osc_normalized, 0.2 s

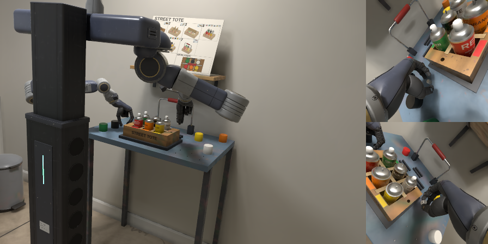R 450 -166 131, 5 2 -100, 92 40 5, 3, tips 16 37 124, 25 59 126, 5 52 124, -10 41 57, -22 41 51. L 458 164 47, 4 -3 -100, -87 50 -5, 26, tips 15 -27 124, 24 -67 125, 6 -67 125, -10 -40 66, -21 -39 60. Base. Camera -727 -706 460, 88 39 -25, 43 -90 11

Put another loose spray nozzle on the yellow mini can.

[-0.107, 0.228, 0.105, 0.002, 0.011, -0.034, 1.00, 0.000, 0.000, 0.000, -0.001, -0.010, -0.005, -0.005, 0.006, 0.005, 0.000, 0.000, 0.000, 0.000, 0.000, 0.000, 0.000, 0.000, 0.000, 0.000, 0.000, 0.000, 0.46, 0.000, 0.000, 0.000, 0.000, 0.000, 0.000, 0.000, 0.000, 0.000, 0.000, 0.000, 0.000, 0.000, 0.000, 0.000, 0.000, 0.000, 0.000]
